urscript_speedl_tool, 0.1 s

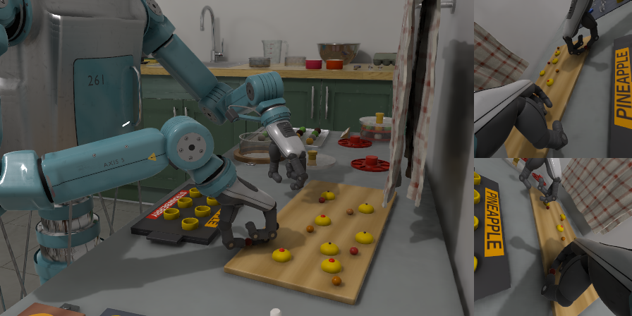R 20 339 647, 0 100 0, 94 0 34, 4, tips 17 31 106, 19 57 107, 6 44 73. L 101 308 856, 0 100 1, -54 -1 84, 20, tips 17 -22 106, 17 -71 108, 6 -43 74. Base. Camera 346, 0 27 96, 100 1 0

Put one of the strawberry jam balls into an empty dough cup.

speedl(in_tool([0.018, -0.010, -0.066, 0.00, 0.00, -0.09]), a=5) # right
rq_move(249) # right
set_thumb([0.000, 0.000, 0.000]) # right
set_index([0.000, 0.000, 0.000]) # right
set_middle([0.000, 0.000, 0.000]) # right
speedl(in_tool([-0.108, -0.126, 0.000, 0.05, 0.00, -0.11]), a=5) # left
rq_move(201) # left
set_thumb([0.000, 0.000, 0.000]) # left
set_index([0.000, 0.000, 0.000]) # left
set_middle([0.000, 0.000, 0.000]) # left
set_base([0.000, 0.000, 0.00])
